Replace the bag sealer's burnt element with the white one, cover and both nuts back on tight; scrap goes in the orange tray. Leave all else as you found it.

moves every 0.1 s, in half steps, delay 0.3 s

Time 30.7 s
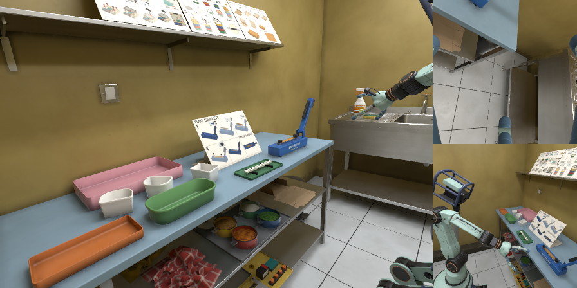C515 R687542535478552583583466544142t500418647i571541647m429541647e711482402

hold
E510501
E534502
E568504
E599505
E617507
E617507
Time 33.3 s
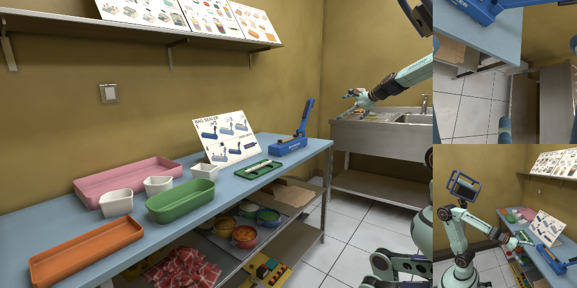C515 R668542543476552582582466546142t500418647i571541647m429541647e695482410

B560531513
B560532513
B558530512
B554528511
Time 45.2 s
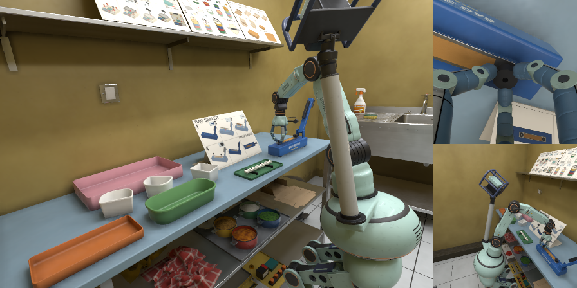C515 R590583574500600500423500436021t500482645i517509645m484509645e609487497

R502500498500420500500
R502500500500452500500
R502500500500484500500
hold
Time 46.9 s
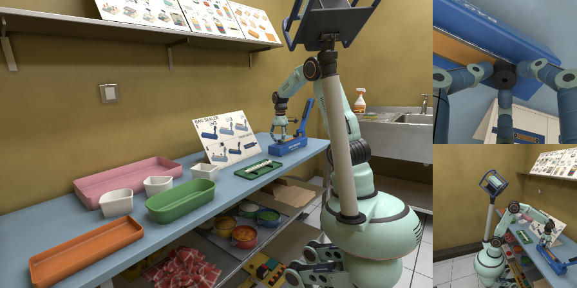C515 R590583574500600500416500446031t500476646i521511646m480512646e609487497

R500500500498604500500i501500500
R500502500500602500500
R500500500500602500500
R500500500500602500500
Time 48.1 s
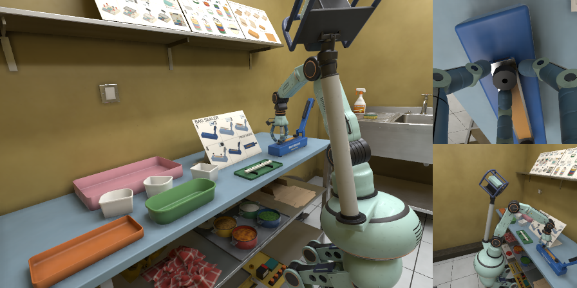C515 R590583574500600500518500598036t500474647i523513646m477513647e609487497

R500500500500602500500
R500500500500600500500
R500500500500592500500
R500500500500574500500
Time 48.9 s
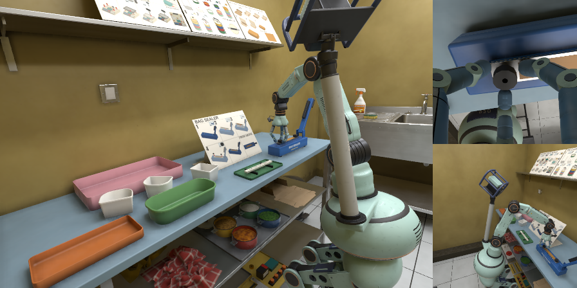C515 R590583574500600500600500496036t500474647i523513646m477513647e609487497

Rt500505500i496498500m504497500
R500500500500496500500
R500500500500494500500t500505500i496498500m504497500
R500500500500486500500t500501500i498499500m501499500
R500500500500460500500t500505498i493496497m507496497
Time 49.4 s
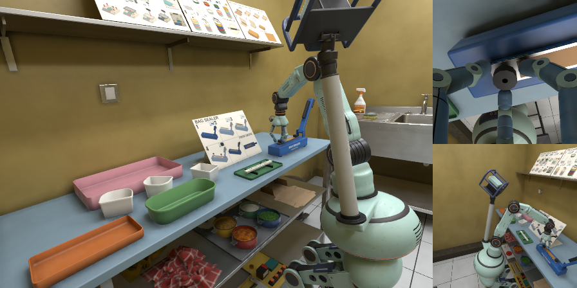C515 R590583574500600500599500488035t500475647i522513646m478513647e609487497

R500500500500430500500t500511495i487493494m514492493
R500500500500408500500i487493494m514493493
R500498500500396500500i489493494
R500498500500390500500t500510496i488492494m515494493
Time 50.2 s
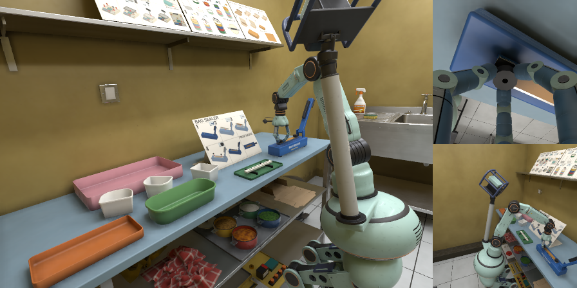C515 R590583574500600500570500571022t500482645i516510646m483509646e609487497

R500498500500388500500t500510496
R500498500500390500500
R500498500500390500500
R500498500500388500500i488492494m514494493
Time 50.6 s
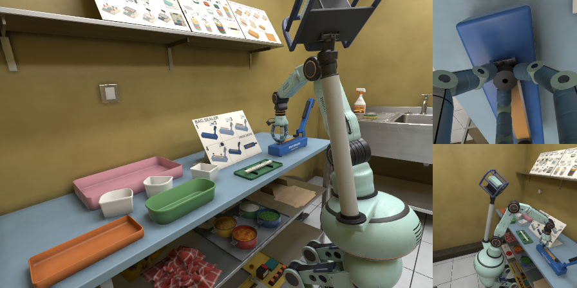C515 R590583574500600500495500600022t500482645i516510645m483509646e609487497

R500498500500390500500t500509496i489492494
R498498500502390500500m513494494
R498498500502390500500t500508496
R500498498500388500500i489493494m512495494
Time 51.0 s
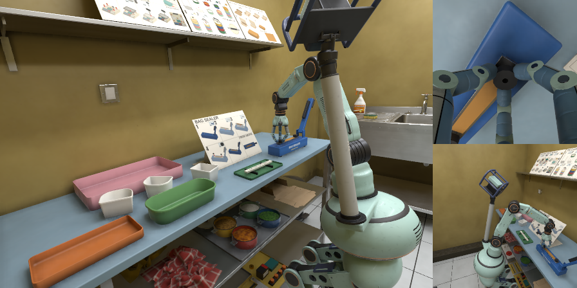C515 R590583574500600500422500563022t500482646i516510646m483509646e609487497

R500498498500388500500
R500498498500388500500m513495494
R500498498502390500500
R500498500502388500500t500509496i489492494m514494493
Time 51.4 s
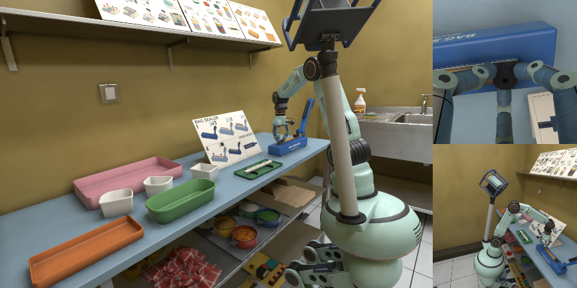C515 R590583574500600500401500486022t500482646i516510646m483509646e609487497

R500498498500390500500
R500498498500400500500
R500498500500416500500
R500498500500452500500
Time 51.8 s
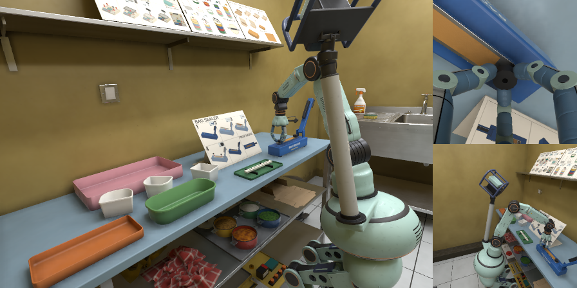C515 R590583574500600500444500417022t500482646i516510646m483509646e609487497

R500498500500484500500
hold
hold
hold
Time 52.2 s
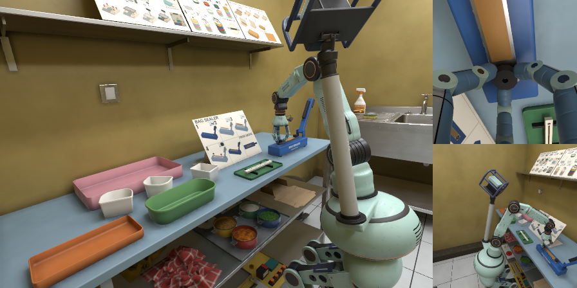C515 R590583574500600500500500400022t500482646i517510646m483509646e609487497

hold
R502498498
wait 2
R502498498500502500500t500507497i491494495m511496495
R502498498500510500500t500502499i497498499m504498499
R502498500500536500500t500499500i501501500m499500500
R502498500500564500500t500497500i503502500m497502500
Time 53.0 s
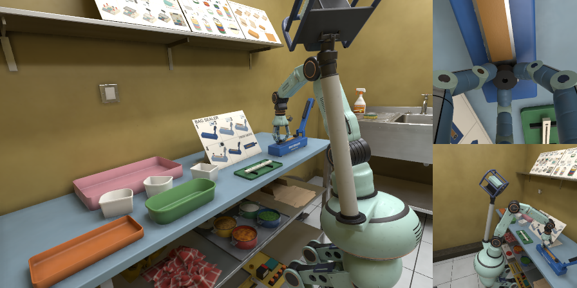C515 R590583574500600500501500400022t500482646i517509645m483509646e609487497

R502498500500586500500t500496500i503502500m497502500
R500500498498596500500
R500500500498600500500m498501500
R500500500500602500500t500498500i502501500m498501500
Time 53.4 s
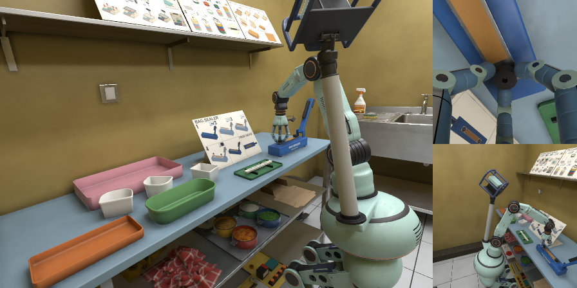C515 R590583574500600500467500406027t500479646i519510646m481510646e609487497

R500500500500602500500m499501500
R500500500498602500500m499501500
R500500500498602500500i501501501
R500500500500600500500
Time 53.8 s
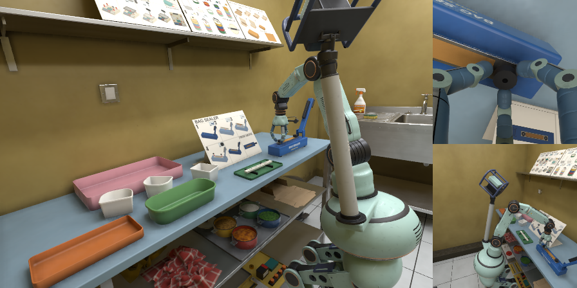C515 R590583574500600500411500454033t500476646i521512646m478512646e610487497

R500500500500604500500
R500500500500602500500t500499501
R500500500498602500500
R500500500498602500500
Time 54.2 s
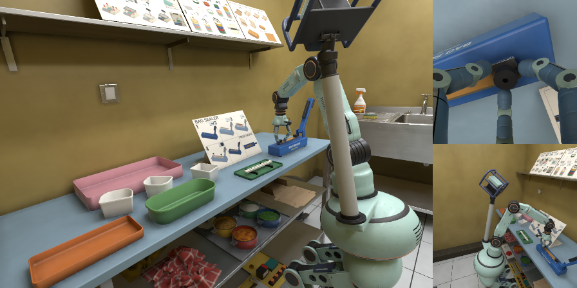C515 R590583574500600500404500529035t500475646i522513647m478512646e609487497

R500500500500600500500
R500500500500602500500
R500500500500602500500
R500500500500604500500
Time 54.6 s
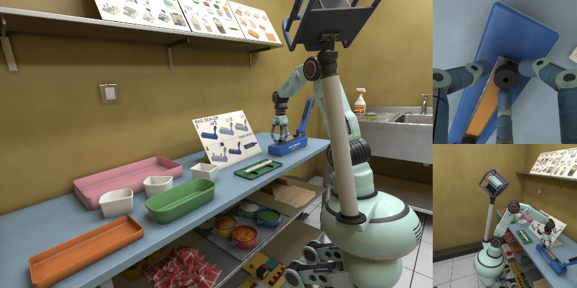C515 R590583574500600500452500588036t500474647i522513647m478512646e609487497

R500500500500602500500
R500500500500604500500
R500500500500602500500
R500500500500600500500
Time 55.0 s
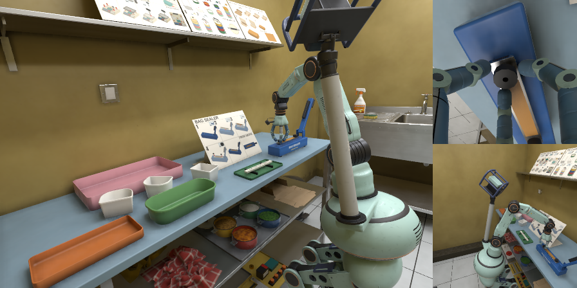C515 R590583574500600500526500596036t500474647i522513647m478512646e609487497

R500500500500602500500
R500500500500602500500
R500500500500592500500
R500500500500578502500
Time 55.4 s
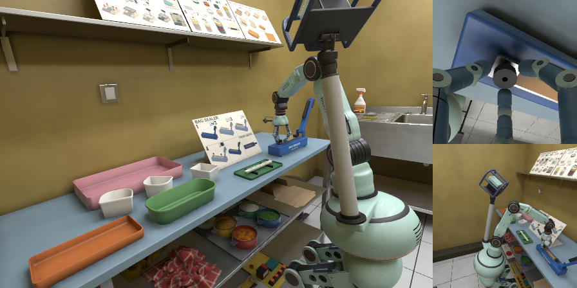C515 R590583574500600500586500551036t500474647i522513647m478512646e609487497

R500500500500546500500
hold
hold
hold
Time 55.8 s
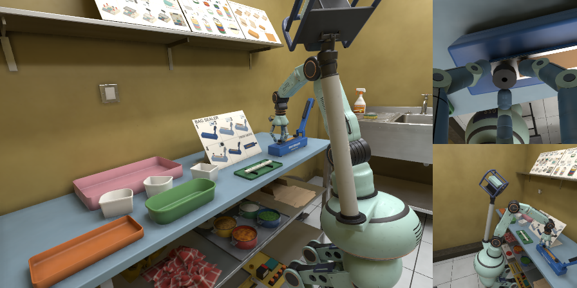C515 R590583574500600500600500491036t500474647i522513647m478512646e609487497

hold
hold
R500502500
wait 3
Rt500506500i495497500m504498500
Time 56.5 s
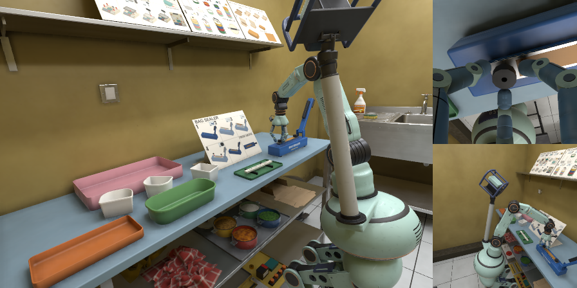C515 R590583574500600500599500489036t500474647i522513647m478512646e609487497

R500500500500498502500
R500500500500494502500t500506500i495497500m504498500
R500500500500486500500t500503499i497498499m503499499
R500500500500460500500t500507497i492495496m508496497
R500500500500430500500t500502499i499499499m502499500
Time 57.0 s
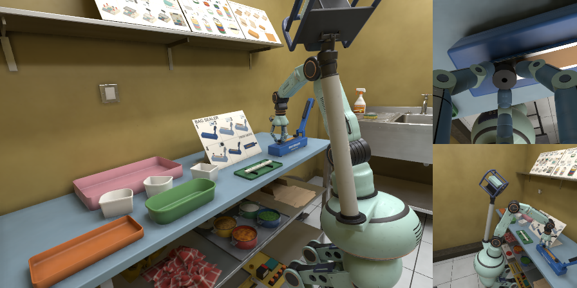C515 R590583574499600500600501490027t500479647i519511647m481511647e609487497

R500500500500408500500i499499499m500500501
R500500498502396500500t500505498i495496498m504498498
R500500498502392500500t500508497i491494496m508495496
R500500500500390500500
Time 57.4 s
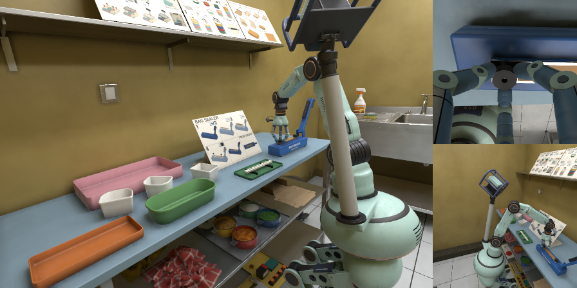C515 R590583574500600500596500528024t500480647i517510646m483510646e609487497

R500500500500390500500
R500498500500390500500t500506498i493494497m506496497
R500498498502388500500t500505498i494494497
R500500498502388500500m506497497
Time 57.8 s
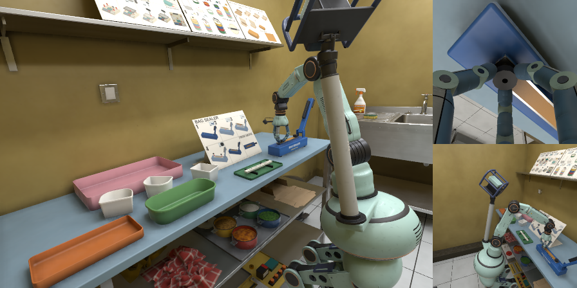C515 R590583574500600500545500589022t500481646i516511646m483510646e609487497

R502500500500388500500t500504498i495494497m505497498
R500498500500390498500i496494498
R500498500500390500500m504497498
R500500498500390500500i495494497m505497497
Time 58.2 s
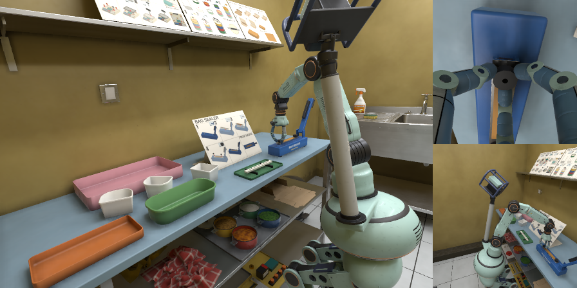C515 R590583574499600500464500593023t500481646i516511646m483510646e610487497

R502500498502390500500
R502498500502390500500
R500498500500388500500t500506498i494494497m507496497
R500500500500388500500i493493496m508495497
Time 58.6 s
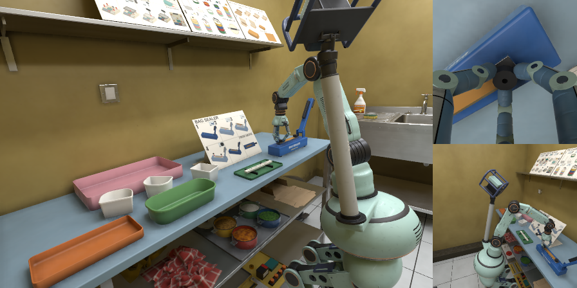C515 R590583574500600500407500536023t500481646i516510646m483510646e609487497

R500500500502390500500t500507497m508495496
R502498500502390500500t500506497
R502498500502390500500t500506498m507496497
R500500500500392500500t500505498i494493497m507497497
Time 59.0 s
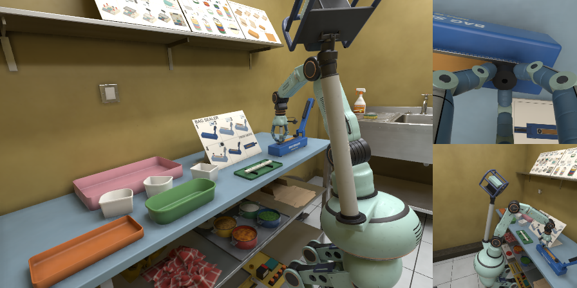C515 R590583574500600500411499455022t500481646i516510646m483510646e609487497

R500498500500402500500
R500498500502418500500i495494497
R500500500502450500500m506497497
R500500500500482500500
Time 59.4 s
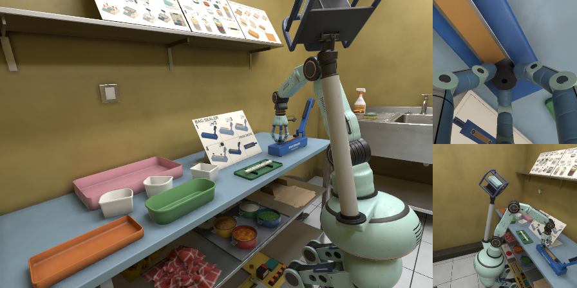C515 R590583574500600500471499404023t500481646i516510646m483510646e609487497

Rt500505498i495494497
hold
Rt500504499i496496498m504498498
R500500500500504500500t500501499i499499499m501499499
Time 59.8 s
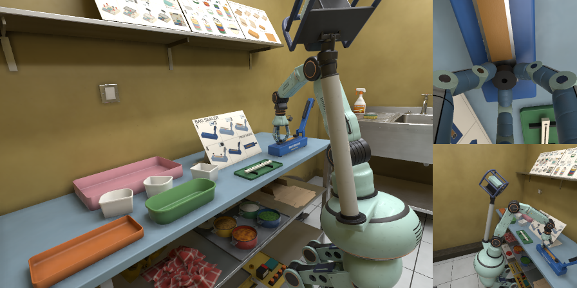C515 R590583574500600500502500400023t500481646i516510646m483510646e609487497

R500500500500512500500t500499500i501501500m499501500
R500500500500536500500t500497500i503502500m497502500
R500500500500564500500t500495500i504502500m496502500
R500500500500584500500
R500500500500594500500i503501500
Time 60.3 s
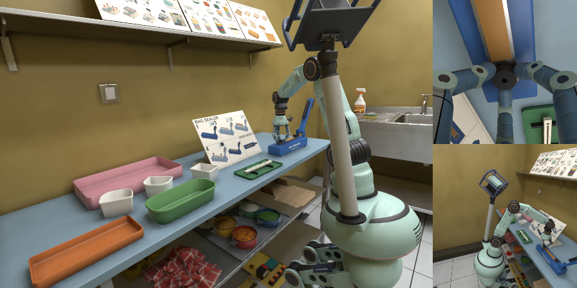C515 R590583574500600500497500400025t500480647i517510646m482511646e609487497

R500500500498602500500i502501500
R500500500498604500500t500499500
R500500500500602500500
R500500500500600500500
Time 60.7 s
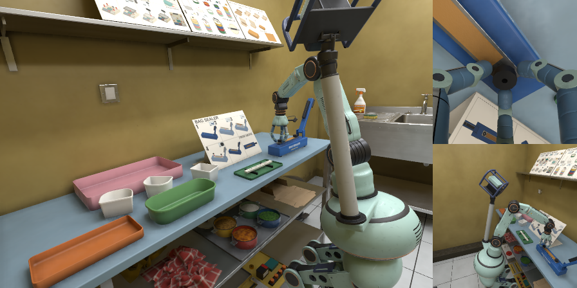C515 R590583574500600500443500418033t500475647i521512646m479512646e609487497

R500500500498602500500m499500501
R500500500498604500500
R500500500500600500500
R500500500500600500500
